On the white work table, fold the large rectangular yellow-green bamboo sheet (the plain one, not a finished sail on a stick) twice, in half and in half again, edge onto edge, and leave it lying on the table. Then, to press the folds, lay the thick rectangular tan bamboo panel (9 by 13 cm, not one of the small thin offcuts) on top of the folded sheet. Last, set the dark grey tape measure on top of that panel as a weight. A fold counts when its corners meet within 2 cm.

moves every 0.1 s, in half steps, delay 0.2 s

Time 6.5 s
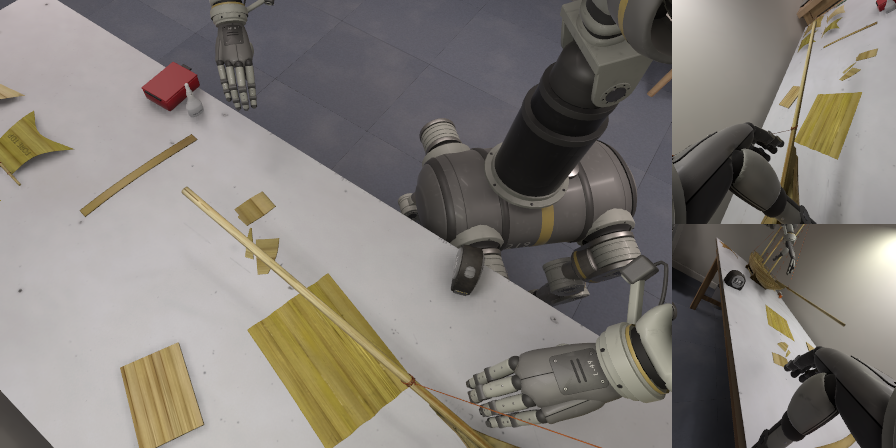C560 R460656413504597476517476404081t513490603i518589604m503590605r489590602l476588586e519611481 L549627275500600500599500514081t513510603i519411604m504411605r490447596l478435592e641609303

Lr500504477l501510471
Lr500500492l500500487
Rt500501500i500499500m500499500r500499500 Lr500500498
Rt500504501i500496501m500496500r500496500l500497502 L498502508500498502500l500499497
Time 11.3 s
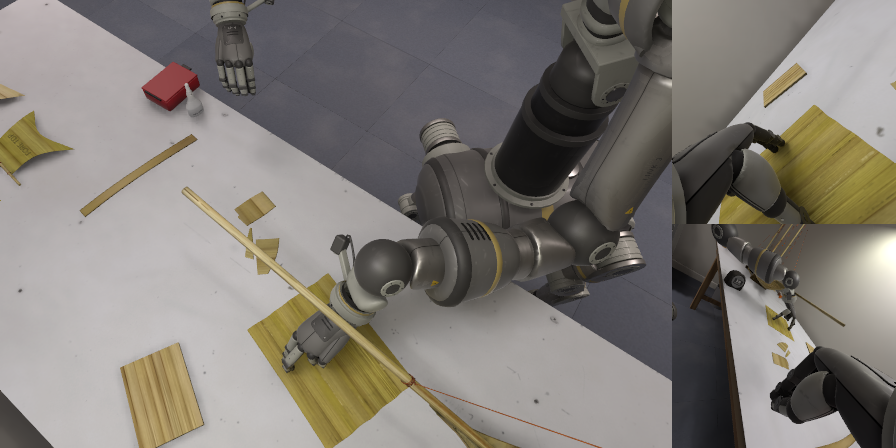C560 R460656413504597476517476404000t512535604i518541605m504541605r490542602l477544592e519611481 L492675298497600499580503559081t512512603i520411604m505411605r491466555l482468550e588643329

Lt501498501
L500502500
Lt501498501
hold
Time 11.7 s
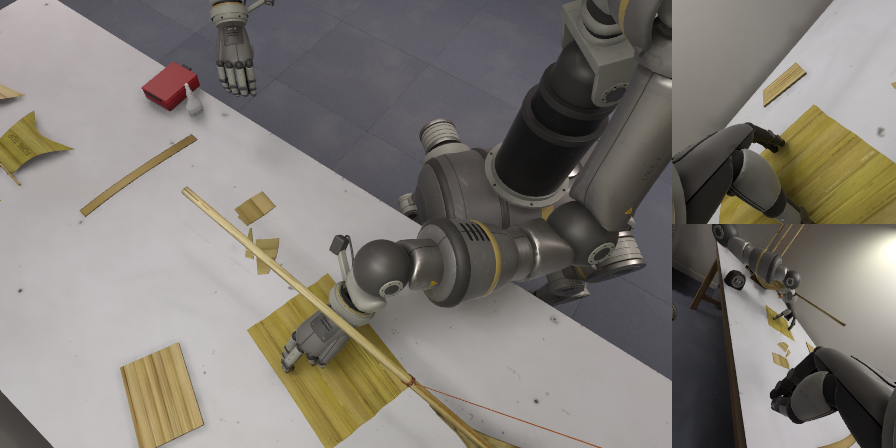C560 R460656413505597476517476404000t512535604i519542606m504541605r490542602l477544592e519611481 L492675298498600499580502559081t512512603i520411604m505411605r491466555l482468550e588643329

hold
L502518500500498500500
L502532500t501498501
L504536502500498498500
Lt501495502i500502501m500501500
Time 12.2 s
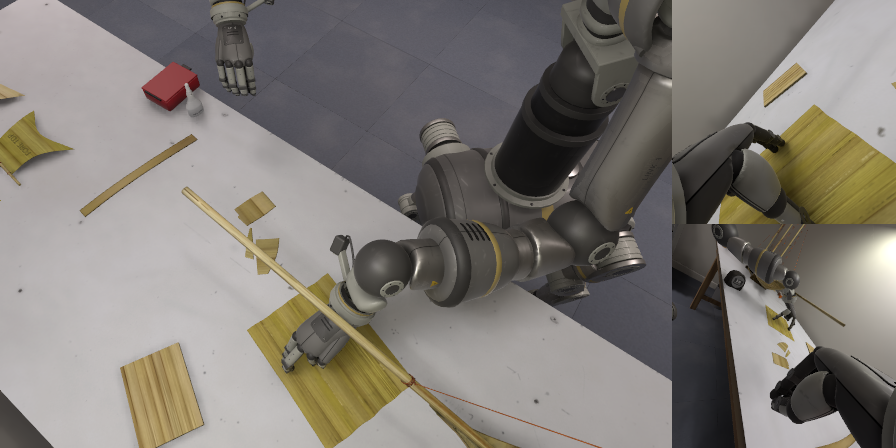C560 R460656414504597476517476404000t512535604i519542606m504541605r490542602l477544592e519611481 L492675298497600499580503560081t512513602i520411604m505412605r491466555l482468550e588643330

Ri499498499 Lt501493503i500505502m500503501
Lt501485504i500509502m500507501r500500498l501499498
Rt501503499 Lt502478505i500511503m500511502
Lt502472505i499513502m500514501r500500497
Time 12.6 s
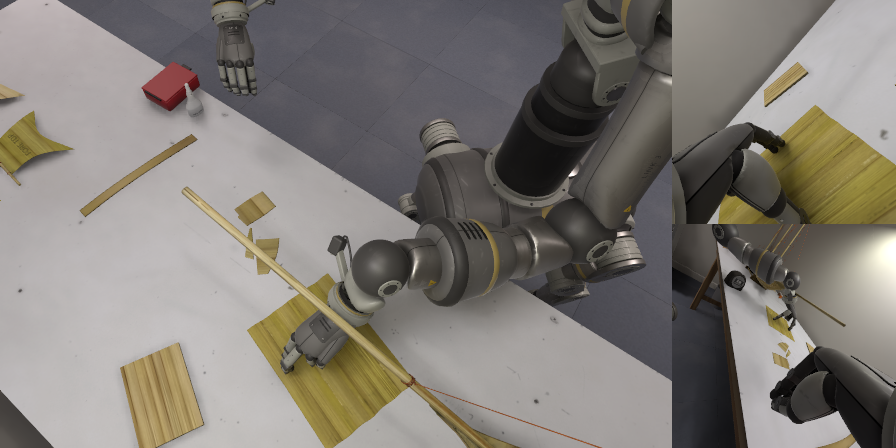C560 R460656414504597476517476404000t512535604i518542605m504541605r490542602l477544592e519611481 L491675298498600499580503561081t511513602i520415606m505412605r491466555l482468550e587643330

Lt502461504i499518502m500520500l501500498
Lt502455503i499521501m500523499r500500498
Lt502451502i499523501m500524499r500500498l501500498
Lt504451497i499520498m499515498r500500498l500500498
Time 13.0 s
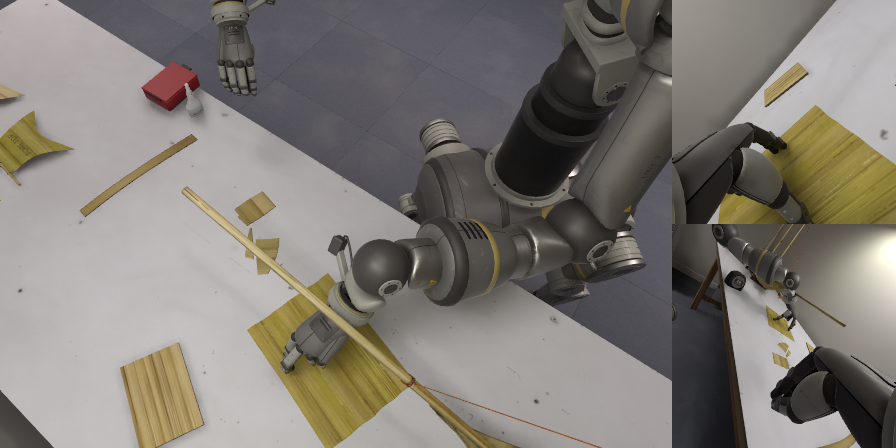C560 R460656414504597476517476404000t512535604i518543606m504541605r490542602l477544592e519611481 L492674298497600499580503561071t510507604i520422607m505425605r491466552l482467547e587643330

Lt505455493i499518497m499512498r500500498
Lt506459491i499515497r500500498l500500498
L502540498t507461489i499514497m500509498r500499498
L502538496t507470492i500509498m500505499r500500498
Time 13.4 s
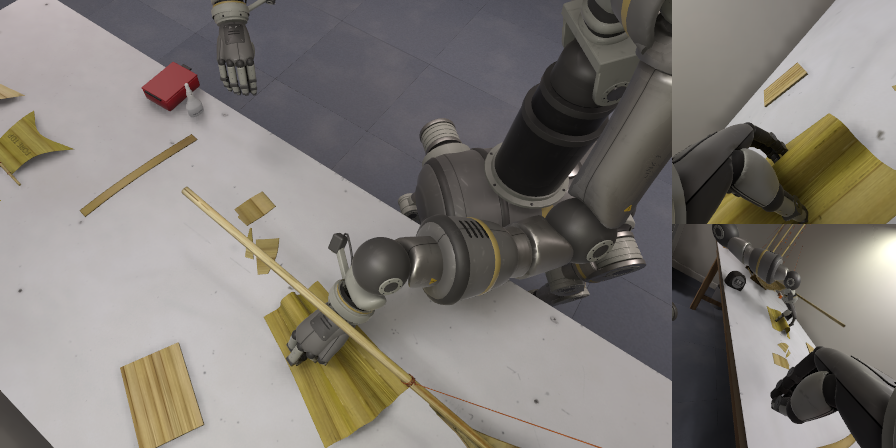C560 R460656414504597476517476404000t512535604i518543606m504541605r490542602l477544592e519611481 L492674298499600499580502561039t507490606i519438605m504438603r492467550l482467545e587643330

L502536498t506483495i500502499m501500500r500500501l500500501
L504530500t505499500m501498502r500501502l501501502
L504526500t504513502i500493501m501492503r500500504l500500503
L502524500t504512503i500497501m500496502r500500504l500500503
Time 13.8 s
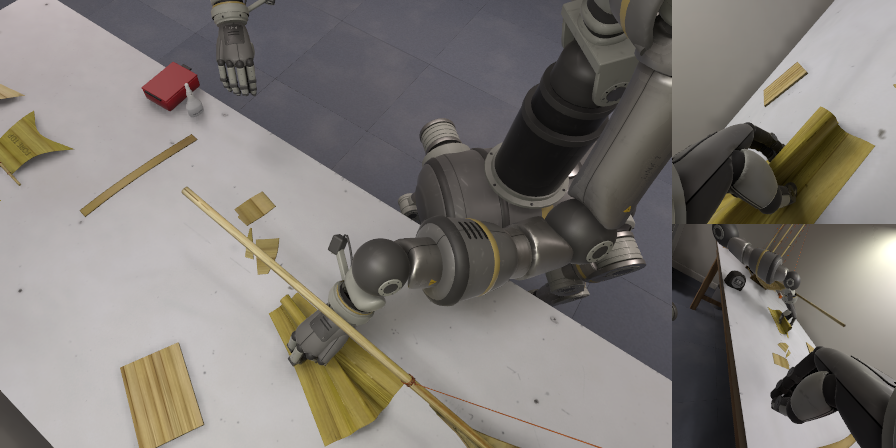C560 R460656414504597476517476404000t512535604i518543606m504541605r490542602l477544592e519611481 L492675298498600498580503560020t509474602i520440604m505441603r492467549l482467545e588643330

Lt505516503i500494501m500493502r500500505l500500502
Lt505518502i500494500m500493501r500500504
Lt506519501i500495500m500494500r500500504l500500501
L506526504t506518501i500497500m500497500r500499504l500500502
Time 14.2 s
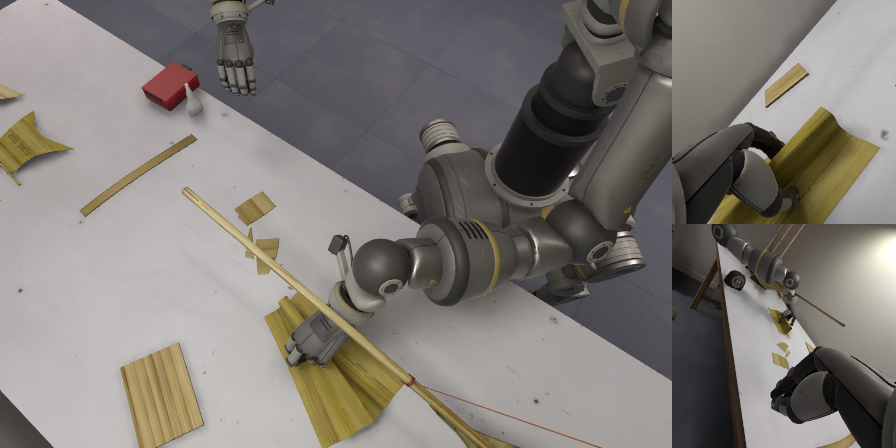C560 R460656413504597476517476404000t512535604i518543606m504541605r490542602l477544592e519611481 L491674298497600498580504560038t510482604i520432605m506431606r492467554l482467548e588643330

Lt506516500r500499502
Lt503504501i500501500r500499500
Lt501496501i500505500m500505500
Lt500495501r500500499
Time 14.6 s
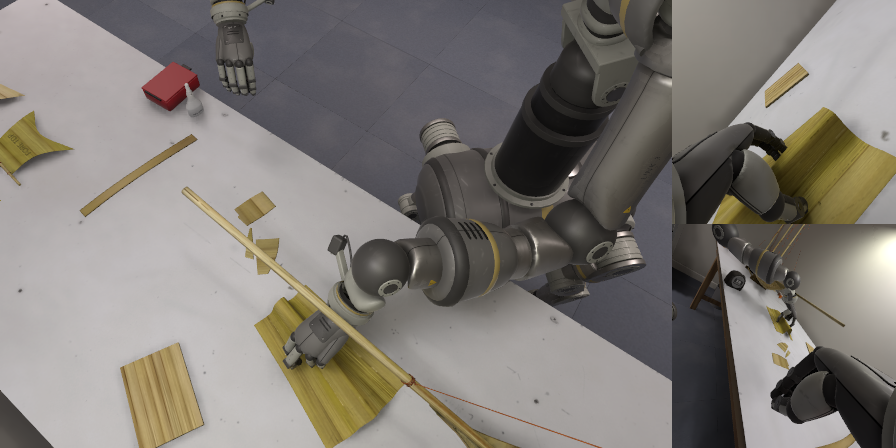C560 R460656413504597476517476404000t512535604i518543606m504541605r490542602l477544592e519611481 L491674298498600498580503560054t512494604i520427605m506427605r492466557l482467550e587643329

Lt500495500
Li500505500m500505500
Lt501495500i500505500m500505500
hold
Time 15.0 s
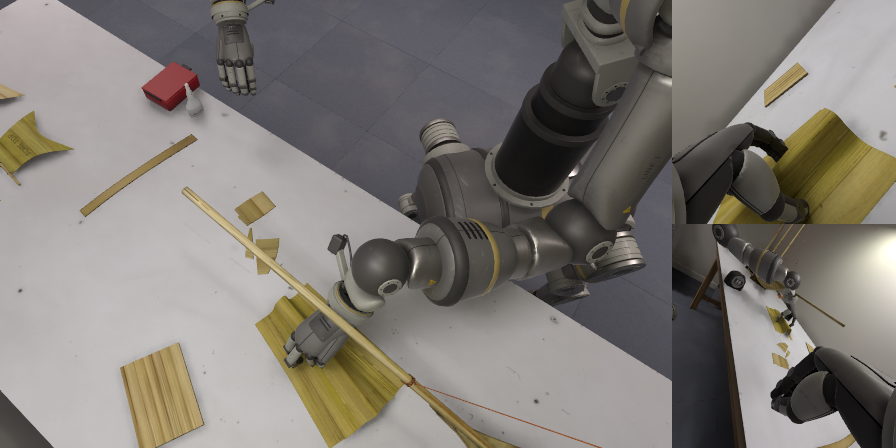C560 R460656413504597476517476404000t512535604i518543606m504541605r490542602l477544592e519611481 L492674298498600499580503560051t512494604i520430605m506430605r492466556l482467550e587643330

Lt501492500i499503500m500504499r500500499
Lt502475497i499511499m499511498r500500497l501499498
Lt504460489i498519496m499519494
Lt505455485i498522495m499521493
L502524498t506460484i498519495m499518494r500500498l500500498
Lt503480492i499514497m500512497r500500498l500500498
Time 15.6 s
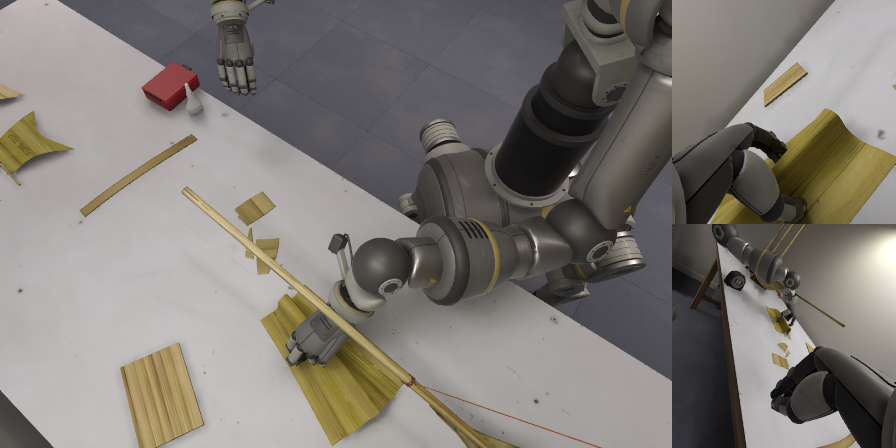C560 R460656414504597476517476404000t512535604i518543606m504541605r490542602l477544592e519611481 L492675298498600499580502560022t512476602i519441604m505441603r492466553l482467548e588643330

Lt502494500i499509499m500507500r500500498
L506518502t502499501i500506499m500505500l500500499
L506518502t501503503i500504500m500503501r499500500
L506516502t501508504i500501501m500500502r500500503l500500501
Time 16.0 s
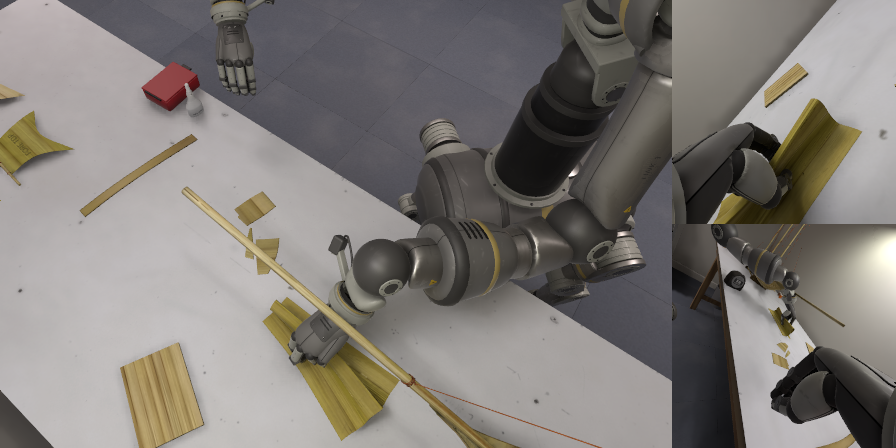C560 R460656413504597476517476404000t512535604i518543606m504541605r490542602l477544592e519611481 L491675298497600498580504560003t512462599i519446604m505447602r492466550l482466546e588643330

L508512504t500512504i501499501m500498502
L510512504t501503502r500500505l500501504
L510510506t502486496i499508498m500506498r500500501l500500502
L510508506t503472488i498515495m499513495r500500498l500500499
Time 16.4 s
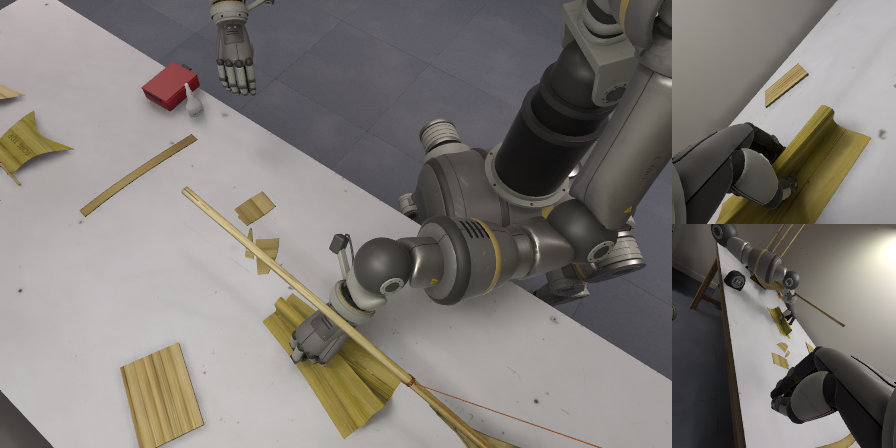C560 R460656413504597476517476404000t512535604i518543606m504541605r490542602l477544592e519611481 L492674298497600498580504560016t513474603i520444605m505445604r492466553l482467547e589643330

L508506506t505464480i497521492m499518492l501500498
L508502504500500500500i498519492m499516492l501499498
L508502504498500502500r500500498l501499498
L508504506498500502500i498518492m500514493
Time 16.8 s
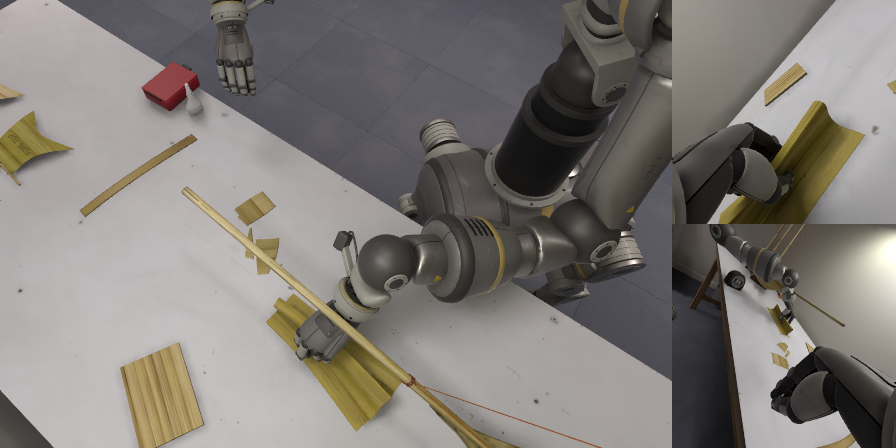C560 R460656413504597476517476404000t512535604i518543606m504541605r490542602l477544592e519611481 L494674299497600498580503560000t512461600i518448604m504451603r492466551l482467547e590643330

L508504506498500502500t505475484r500500498l500500498
L506504504498500502500i498519492m501514493r500500498l500500498
L504504502
Lt504474483r499499498
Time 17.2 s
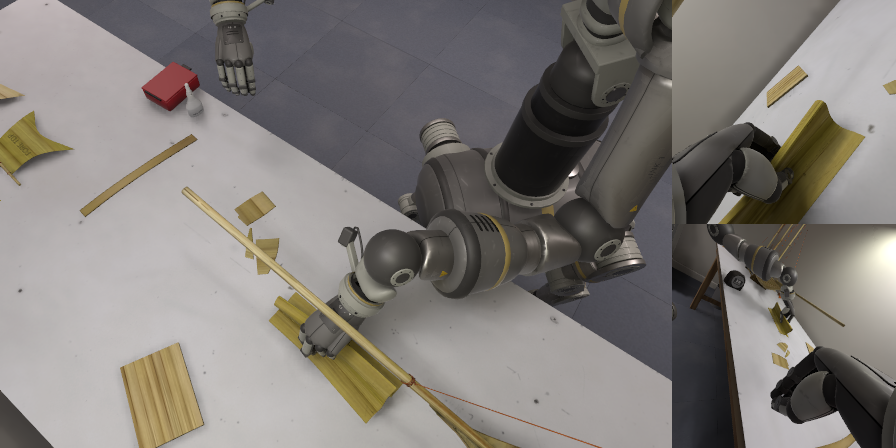C560 R460656413504597476517476404000t512535604i518543606m504541605r490542602l477544592e519611481 L495673300495600496580507560000t513460600i516448604m504452603r492465549l482466545e592644331

Li495518492m501514493l500499499
L502506502t501473482
L508500508500500502500r500499499
L516492512t500472482i492519492m498514493
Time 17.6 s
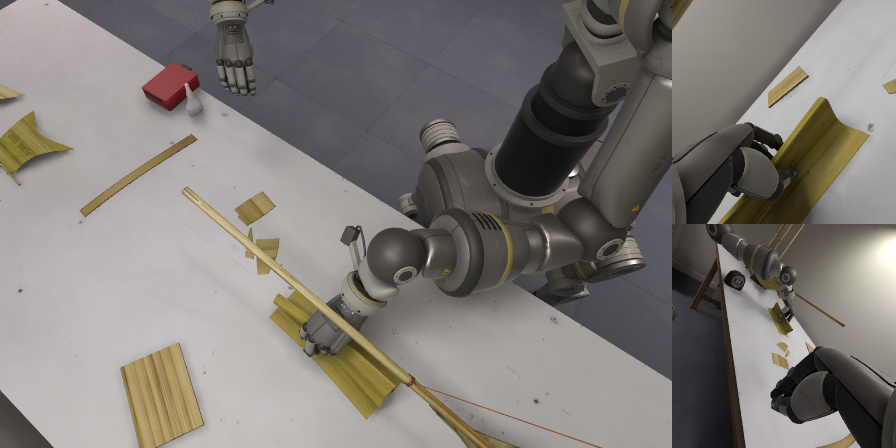C560 R460656413504597476517476404000t512535604i518543606m504541605r490542602l477544592e519611481 L495673300495600495579507560000t519460600i524449605m506453603r491465547l482465543e593644331

L524484518498500504500i492520492
L528478522496500504500t500472481i494521491
L526480520498500504500m499513493
L520486514498500502500t501471480i497523490
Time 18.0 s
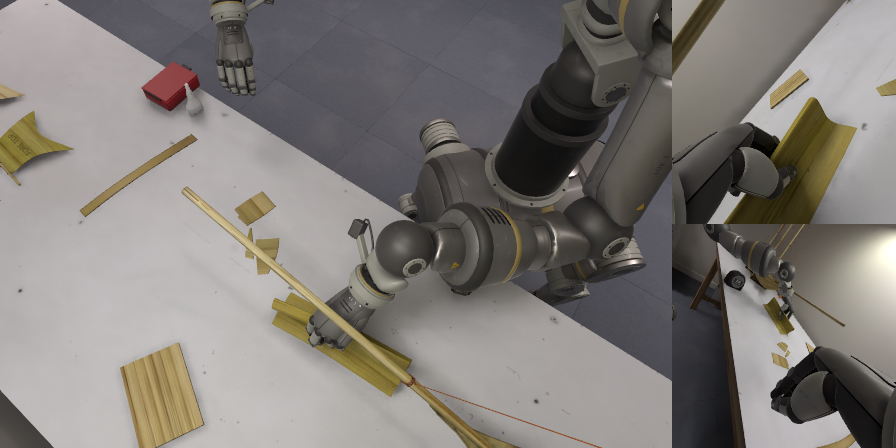C560 R460656413504597476517476404000t512535604i518543606m504541605r490542602l477544592e519611481 L499669303492599494579510560000t518460601i520448605m505455603r492464546l482465543e598645333

L512494508
L504500504500500500500
Lm500513492
L500502500
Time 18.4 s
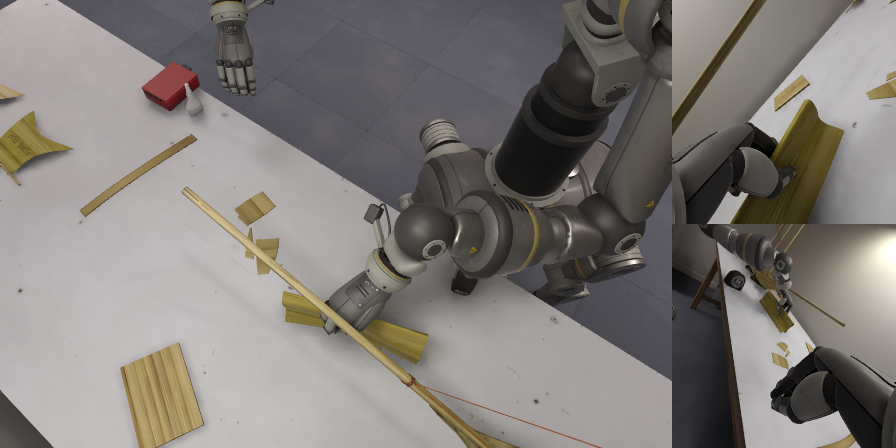C560 R460656413504597476517476404000t512535604i518543606m504541605r490542602l477544592e519611481 L502666306490599492579512560000t517459601i518448606m504456602r492464547l482465543e601645335

L500502502
L500498512498502502500
L502496526496504504500
L507490550492508506500
L509486572490512508500
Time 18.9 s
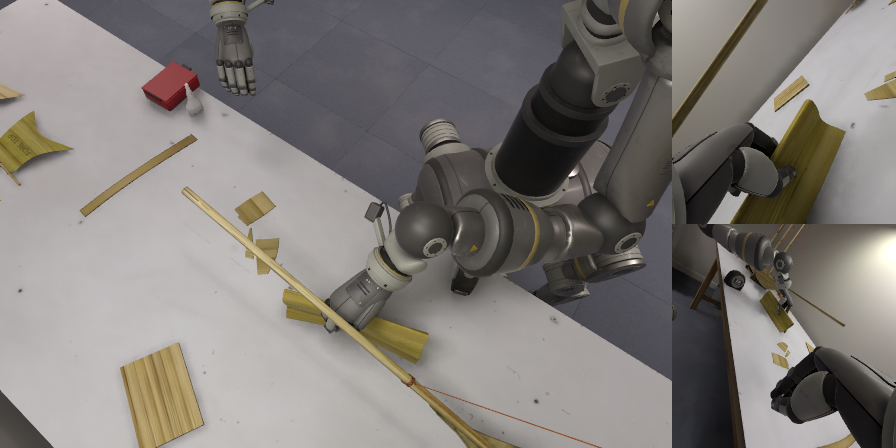C560 R460656413504597476517476404000t512535604i518543606m504541605r490542602l477544592e519611481 L502666307489599492580514559000t517459601i517448606m504456602r492464547l482465543e602646336

L507482590486514510500e532504534
L501480598484514512500e528500516
L487484598484514512500e510502514
L471492594482512512500e488504508
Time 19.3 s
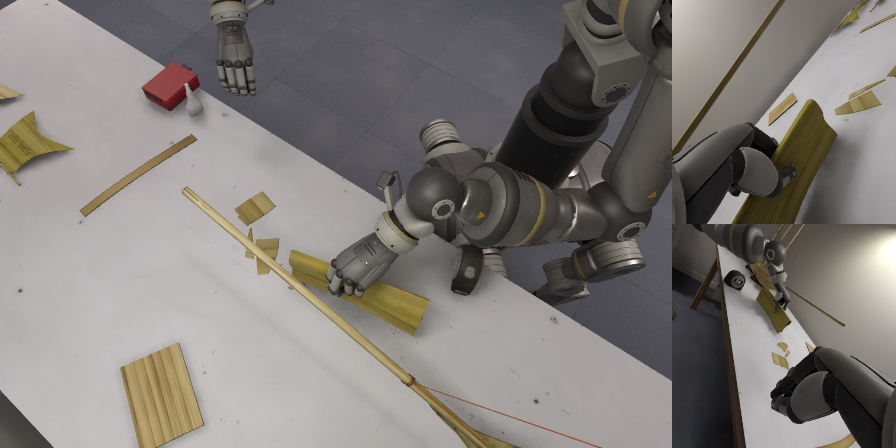C560 R460656413504597476517476404000t512535604i518543606m504541605r490542602l477544592e519611481 L503662327480596483583526549000t517459601i517448606m504456602r492464547l482465543e608646342

L453498588482510512500e466506512
L441502583482510512500e448506509
L435504581480510512500e436504503
L435504579480508512500e426498491
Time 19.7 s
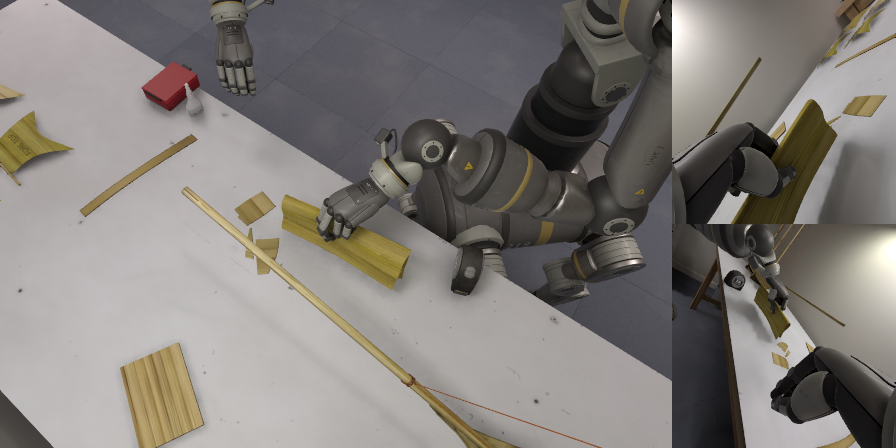C560 R460656413504597476517476404000t512535604i518543606m504541605r490542602l477544592e519611481 L496660344471592474584538539000t517460601i517448606m504456602r492464547l482465543e601647345

L435504577482508512500e420494495
L435504575482508512500e416490499
L441506571484508512500e416486501
L447504563484506510500e430486511
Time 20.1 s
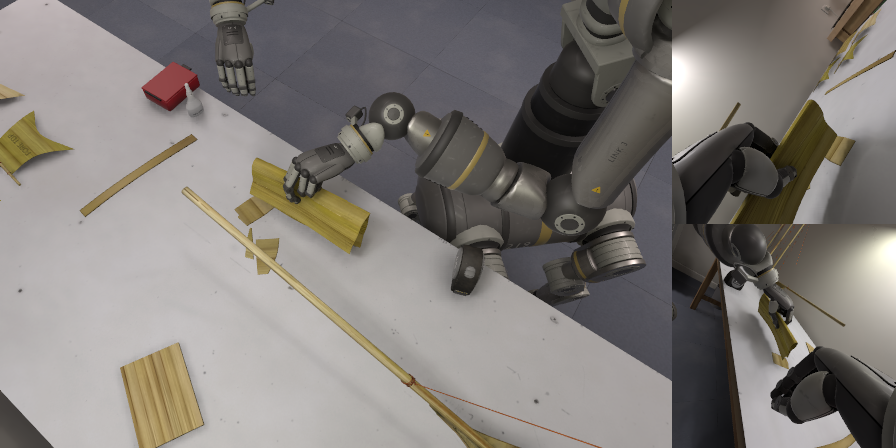C560 R460656413504597476517476404000t512535604i518543606m504541605r490542602l477544592e519611481 L481661361460584463582551527000t517460601i517448606m504456602r492464547l482465543e584646344

L462502544488504506500
L478500528494504504500
L490502512
hold
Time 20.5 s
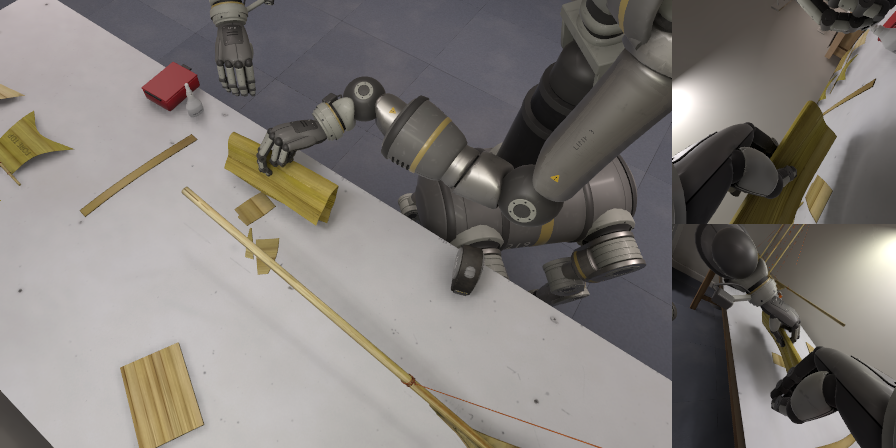C560 R460656413504597476517476404000t512535604i518543606m504541605r490542602l477544592e519611481 L470661373453576456579559518000t517460601i517448606m504456602r492464547l482465543e573644348

L500500500
hold
L502502500
L504508504498504502500
L506516508496506502500
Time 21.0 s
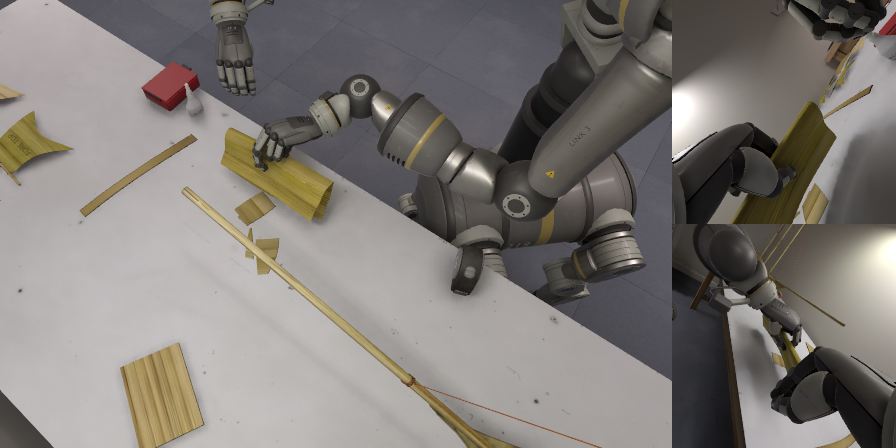C560 R460656413504597476517476404000t512535604i518543606m504541605r490542602l477544592e519611481 L470661373453576456579559517000t517460601i517448606m504456602r492464547l482465543e573644348

L510524512496506502500
R500500498 L514526516498508504500
R498498488 L514524518498508502500
R498498472502500500500 L514524518
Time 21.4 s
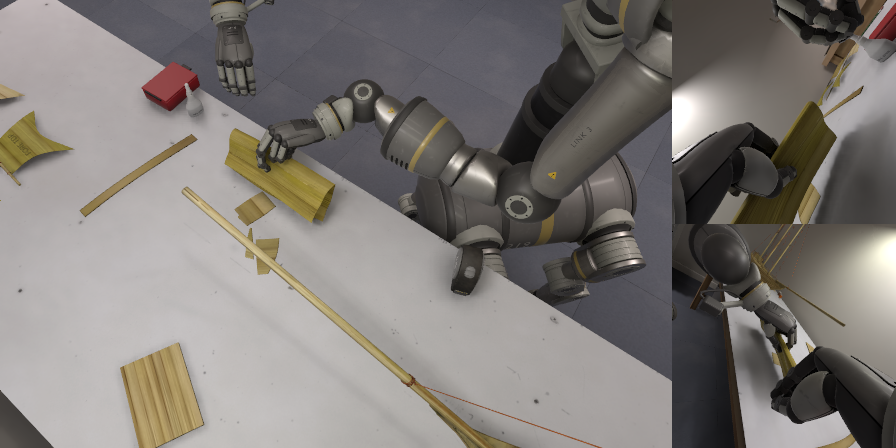C560 R460656413504597476517476404000t512535604i518543606m504541605r490542602l477544592e519611481 L471665376450574456579561513000t517460601i517448606m504456602r492464547l482465543e575645348

R495496446506500502500 L514524518504502498500
R493496424506500502500 L512524516506502494500
R495498414506500502500 L508520512506502494500
R499508418508500502500 L506516510506500494500
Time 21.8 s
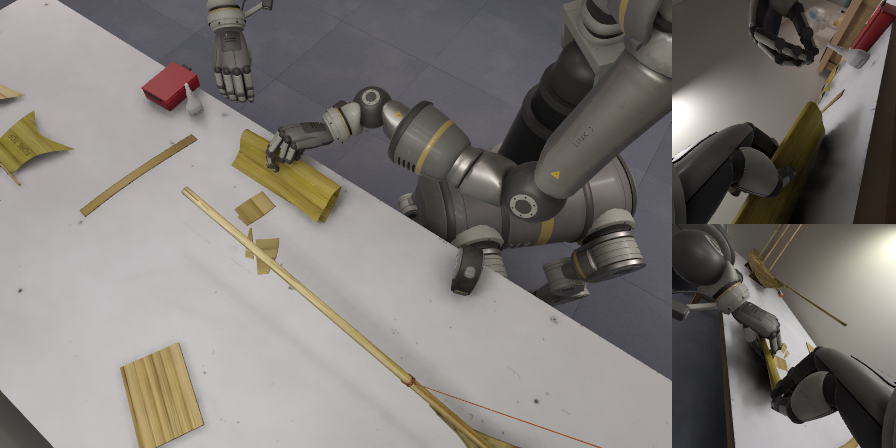C560 R459655405504598479517478404000t512535604i518543606m504541605r490542602l477544592e516610473 L474670379449575459579560511000t517460601i517448606m504456602r492464547l482465543e577646349

R507522436 L504510506504500496500i499523489
R516536456
R520546472
R518546480
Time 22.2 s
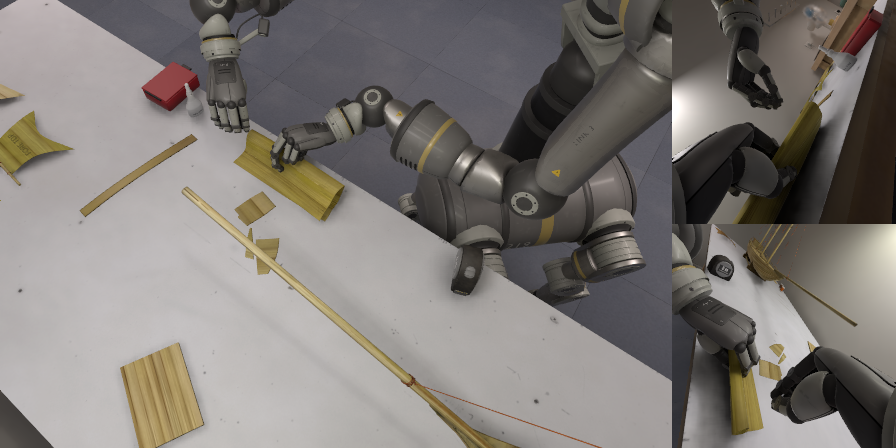C560 R460660388503598483517483403000t512535604i518543606m504541605r490542602l477544592e514610462 L476673381451578461581557512000t518460601i518448606m504456602r492464547l482465543e578646350

R510540488
R504536494
R502534500
R500534500
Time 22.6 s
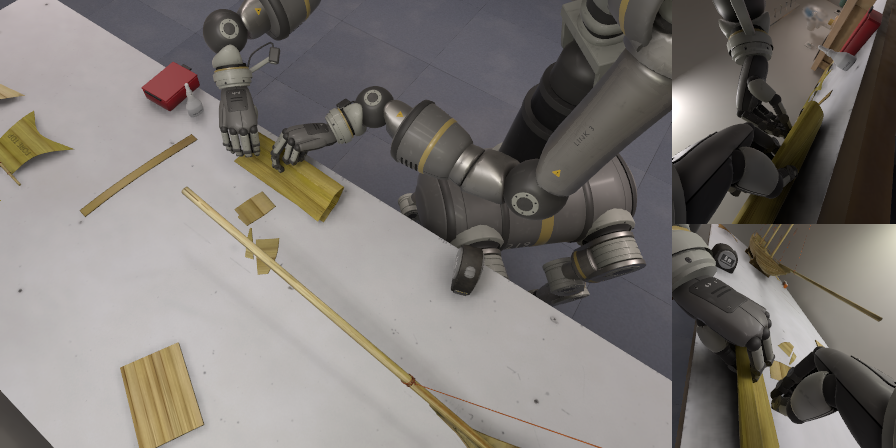C560 R463668385503598483517482403000t512535604i518543606m504541605r490542602l477544592e516614458 L476673381451578461581557512000t518460601i519448606m504456602r492464547l482465543e578646350

R500530500
R500524500
R502518502t501509497i499492497m500497499r500496500l500496500
R502516500t503522488i498483492m500493496
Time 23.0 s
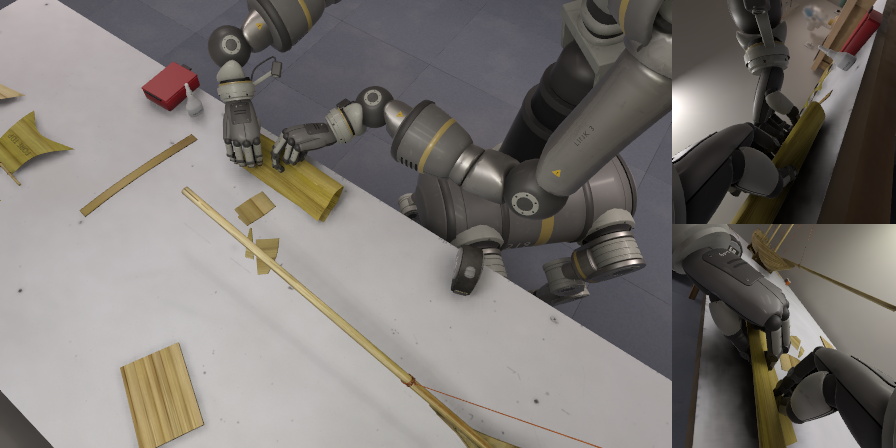C560 R463674385503598482517482403000t513536603i518543606m504541605r490542602l477544592e517614455 L476673381451578461581557512000t518460601i519448606m504456602r492464547l482465543e578646350

Rt505533477i497476487m501489493
Rt507533477i497476487
Rt507531479
Ri497480488
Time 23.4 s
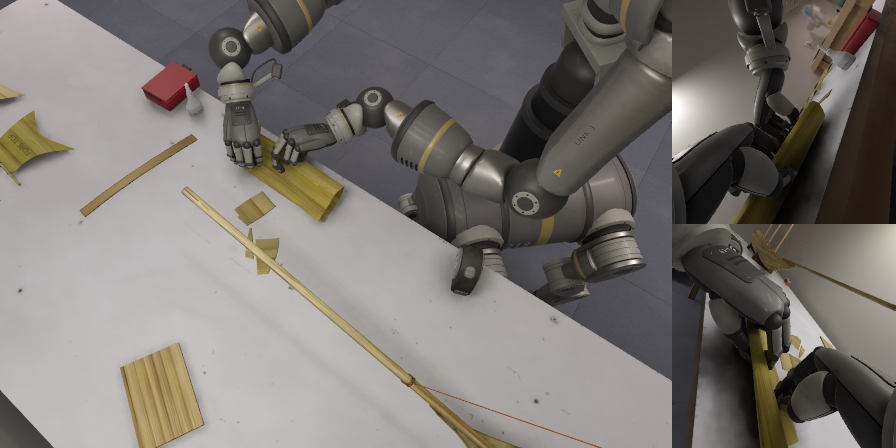C560 R463674384503598482517482403000t511541601i518539604m502540604r490538602l476540592e517615455 L476673381451578461581557512000t518460601i519448606m504456602r492464547l482465543e578646350

Ri497480487m502489494
hold
Ri497480488
Rt507528480
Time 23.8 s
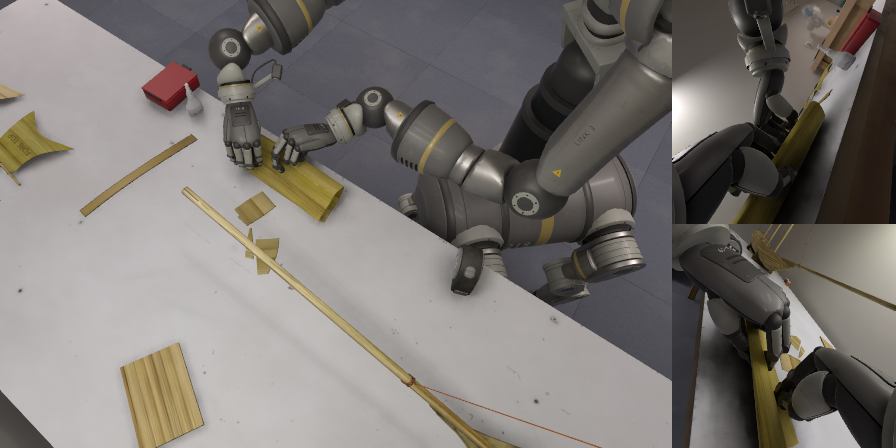C560 R463674384503598482517482403000t512544600i518539604m503541605r490538602l477540592e517615455 L476673381451578461581557512000t518460601i519448606m504456602r492464547l482465543e578646350

hold
L498500502
R500516506 Lt500474483i498521491m500511494r500500501
R500520506 L498498502t497491495i499510496m501501499l501501503
R500522506 Lt495512502i502498499m501489502r500502505l501502504
L500496500t494520503i503493500m500485503r500502507l500501504
L500494502t492522503i503491500m500485503
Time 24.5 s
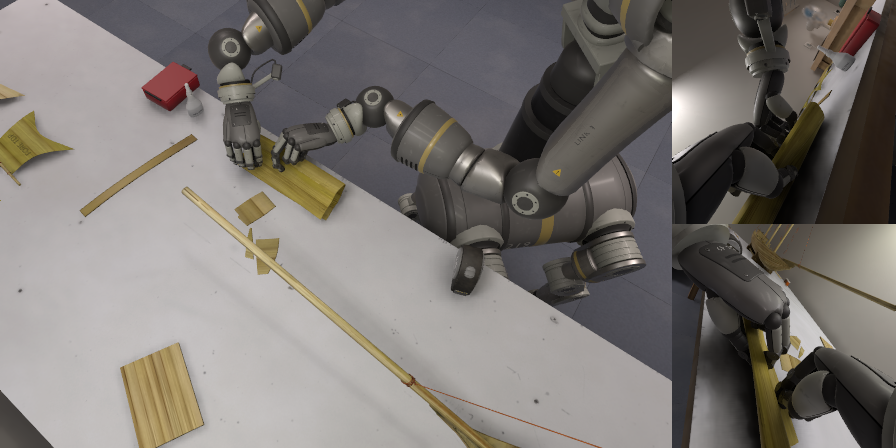C560 R463674384503598481517481403000t512545600i518539604m503541605r490538602l477540592e517614454 L476673381451578461581557512000t519462602i518449605m505454603r492464548l482466545e578646350

L500496504t494517501i502493500m500492501l500500501
L502500504t496513500i501498500m500498500r500500502l500500501
L502502504t497511500l500500501
L506502508l500500501
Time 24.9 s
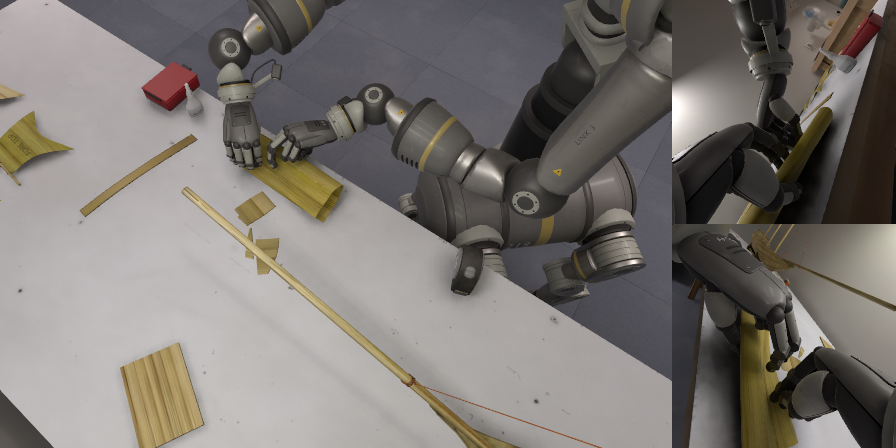C560 R463674384503598481517481403000t512545600i518539604m503541605r490538602l477540592e517614454 L476672382451578461581557512026t512479604i520440605m505440605r492466554l482466548e578646351

L512500516t500509501l500500501e502502504
L518500526t501507501
L520498532t502506501l500500501
L524496534502500498500t503504501
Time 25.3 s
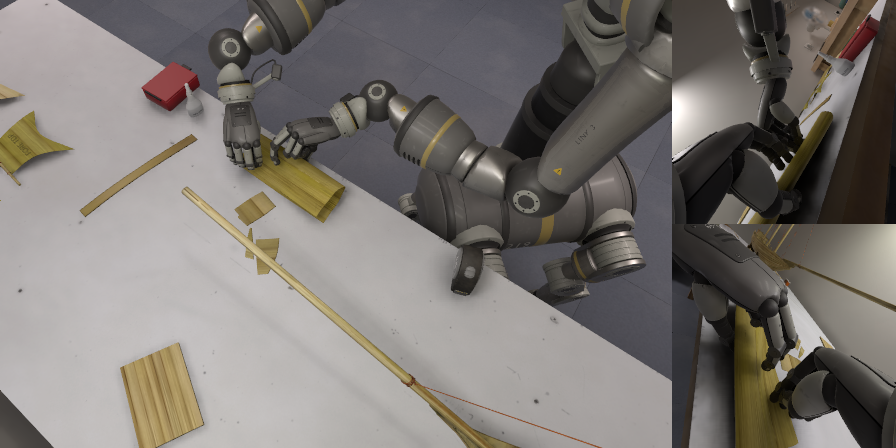C560 R463674384503598481517481403000t512545600i518539604m503541605r490538602l477540592e517615454 L478671385451578461581557512030t509484604i520441605m505441605r492466555l482467549e579646352

L526492534504500498500t504503501
L528486522510498494500t502497500i500504500m500503500l501501501
L530476506518496488500t501493500i500505500m500505500
L530470490526494482500t500493500i500505500m500505500
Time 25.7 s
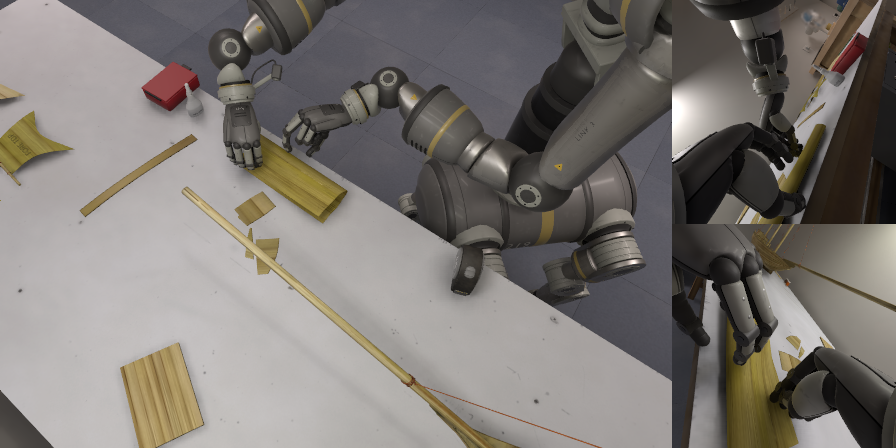C560 R463674384502598481517481403000t512545600i518539604m503541604r490538602l477540592e517615454 L485670392452580463582555514034t512487605i520441605m505441605r492466555l482467550e583648355

L528468480530494480500t500494500i500505500m500505500e516500486
L524472474530494478500t500494500i500505500m500505500e496496464
L518474470528494476500t500494500i500505500m500505500e477492448
L508482462524498474500t500494500i500506500m500505500e471488448
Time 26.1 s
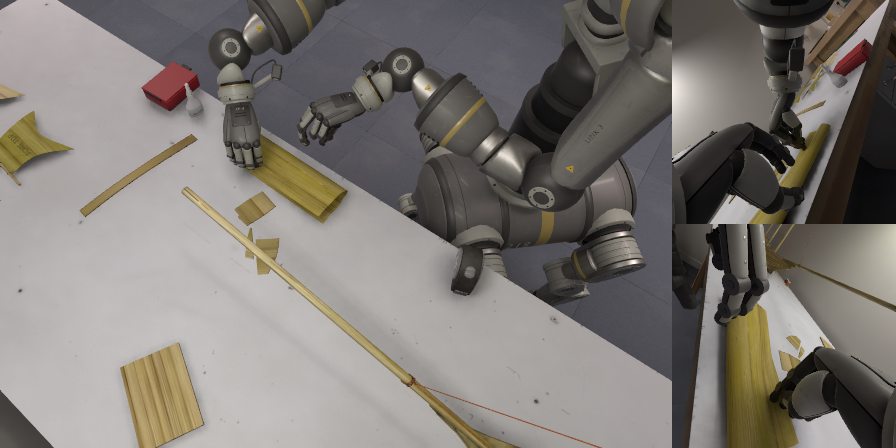C560 R463674384502598481517481403000t512545600i518539604m503541604r490538602l477540592e517614454 L492663390465591479588540527020t513480605i520447605m505447605r492466555l482467550e586648352

L496494454520504470500t500494500i500506500m500505500e476488458
L485506450514508468500t500494500i500506500m500505500e480492474
L480514452512508468500t500494500i499505500m500505500e480492486
L484526464508508476500t500494500m500505500
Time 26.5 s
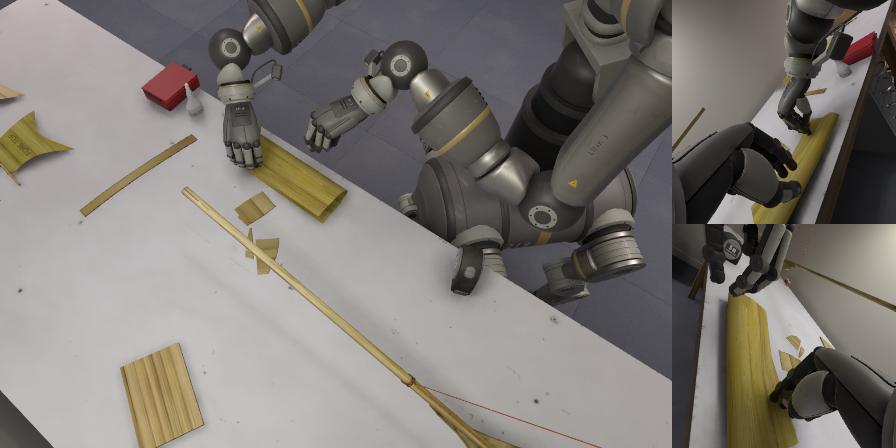C560 R463674384502598481517481403000t512545600i518539604m503541604r490538602l477540592e517615454 L494661381485599495594516531007t513473605i520454606m505453605r492466555l482467550e580645343

L490534480504504488500t500494500m500503500
L496540492502502494500t500497499i500502499
L496542498t501488495i499506497m499506497r500500499l500500499
L498542498t502479490i497510495m499510494r500500498l500500498
